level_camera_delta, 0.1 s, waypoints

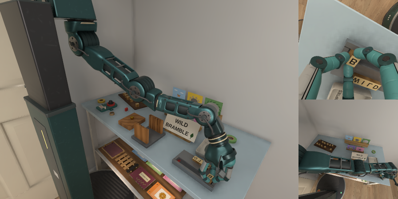R 240 495 398, 0 100 0, -65 0 76, 14, tips 0 -6 152, 17 10 153, -17 10 153. Camera 538, 1 42 91, 100 -2 0

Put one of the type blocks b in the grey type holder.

R502508498500500500486t500502499i494498498m506498498
